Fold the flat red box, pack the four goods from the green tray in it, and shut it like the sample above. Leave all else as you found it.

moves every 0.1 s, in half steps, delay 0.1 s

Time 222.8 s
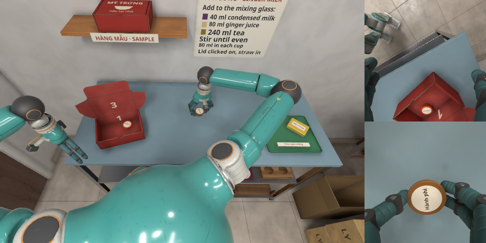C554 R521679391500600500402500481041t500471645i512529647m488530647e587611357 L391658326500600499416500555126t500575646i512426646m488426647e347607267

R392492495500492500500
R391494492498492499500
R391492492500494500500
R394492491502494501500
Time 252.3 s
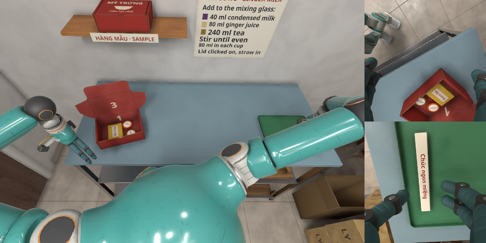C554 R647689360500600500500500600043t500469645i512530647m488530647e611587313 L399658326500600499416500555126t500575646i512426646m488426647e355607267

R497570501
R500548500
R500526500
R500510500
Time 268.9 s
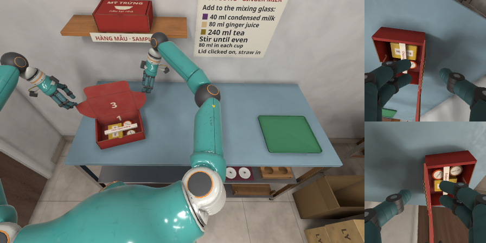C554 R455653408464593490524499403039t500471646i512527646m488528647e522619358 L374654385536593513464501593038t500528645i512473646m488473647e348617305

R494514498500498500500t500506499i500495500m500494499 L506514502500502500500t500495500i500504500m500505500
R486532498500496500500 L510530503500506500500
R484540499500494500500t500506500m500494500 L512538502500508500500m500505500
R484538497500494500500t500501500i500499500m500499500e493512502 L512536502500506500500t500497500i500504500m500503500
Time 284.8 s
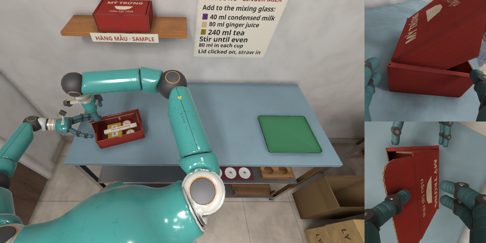C554 R411653368489594532471466589041t500470645i512528647m488529646e491599352 L387690375592534520527483405126t500572645i512429647m488429646e342656290

L538502512
L525506508
L508512502
L500514500
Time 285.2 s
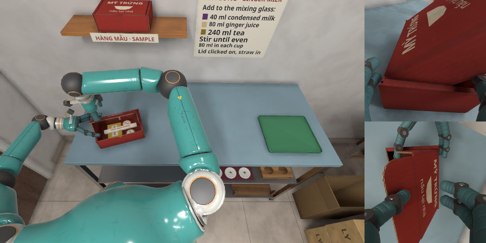C554 R411652368489594532471466589042t500470645i512528647m488529646e491599352 L393691377592534520526484405126t500573645i512429647m488429646e345658292

R501502498502500501500 L498514499
R504510489508500502500 L500510500
R507520477513500504500
R509526471515500505500
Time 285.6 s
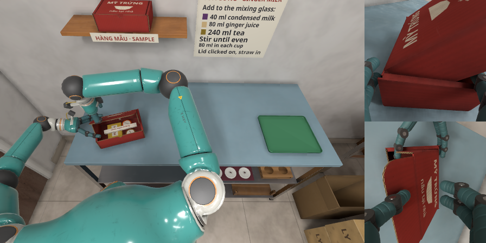C554 R411654366488593536471462588041t500470645i512528647m488529646e492599353 L393693377592534520527484405126t500573645i512429647m488429646e346659292

R509526471515500505500
R509528473517500506500e502500501
R507532477519500506500e498500499
R506538483517500506500t500494501e494508500
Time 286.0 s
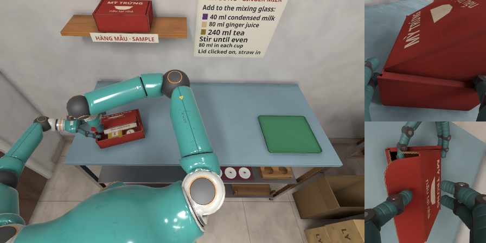C554 R413659361484586548473450582037t500474644i512528647m488529646e494599353 L393693377592534520527484405126t500573645i512429647m488429646e346659292

R503542490511500504500t500492502 Lt500498501
R500544500506500502500t500490503
R498544506t500489503
R496540513t500488503
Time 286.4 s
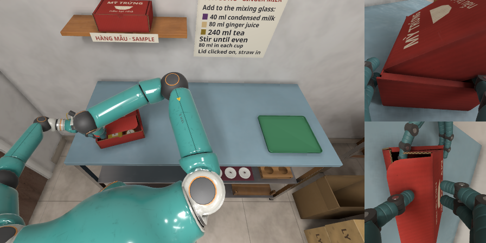C554 R414667359482582554475443578037t500475644i512528647m488529646e493602353 L393693377592534520527484405126t500573645i512429647m488429646e346659292

R493536521t500489502
R491532527
R493526529
R496518520t500504499i500497499m500498500
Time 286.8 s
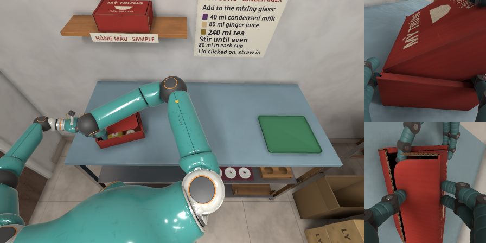C554 R412673363482582554475443578049t500464646i512530647m488530647e492607354 L393693377592534520527484405126t500572646i512429647m488429646e346659292

Rt500510498i500494499m500495499
Rt500512498i500493499m500494499
R501504504501500498500t500508499i500494499m500495499
Rt500505499i500494499m500494499
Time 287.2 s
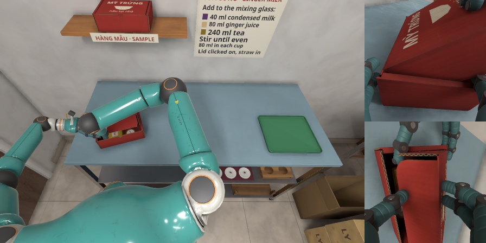C554 R412674365482582554475443578043t500469645i512529647m488530646e492608355 L393693377592534520527484405126t500572646i512429647m488429646e346659292

hold
Ri500494499
L494496500496504501500
L486494498492510499500
L484494497492514498500t500499500
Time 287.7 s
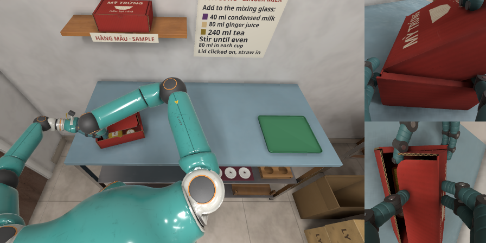C554 R412674365482582555475442578043t500470645i512529647m488529646e492608354 L393693376592534518525483405126t500572646i512429647m488429646e347658293

R499506502 L484494497494516498500
R499514504 L486496498496516501500
R500520506 L489498496496516501500
R500524506e496508501 Lt500501500
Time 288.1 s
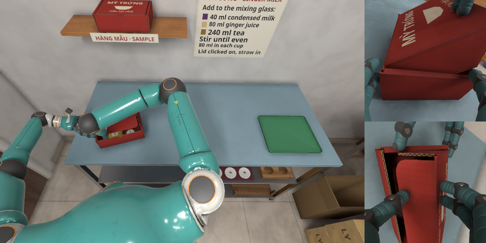C554 R412675365482582554475443578041t500470645i512527646m488527646e491609354 L389692375594534507515478403125t500571646i512429647m488429646e353654302

R501524504i500498500m500498500 L499500497500504500500
R499524502t500503500m500499500 Lm500503502
R500524500t500503500 L500500500m500504502
R501522496 Li500501500m500505503
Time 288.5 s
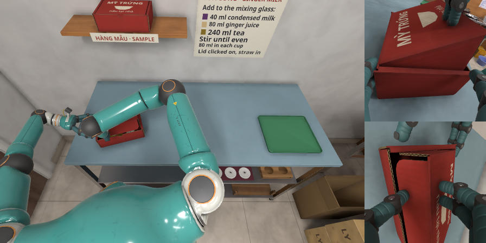C554 R412680365482582555474443578041t500469645i512526646m488526646e491611355 L388691375594534502510478403126t500572646i512428647m488425645e357653305

R502518492 Lm500506502
R502512494m500499500 Lm500506502
Rt500502500i500499500 Lm500507502
Rm500500501
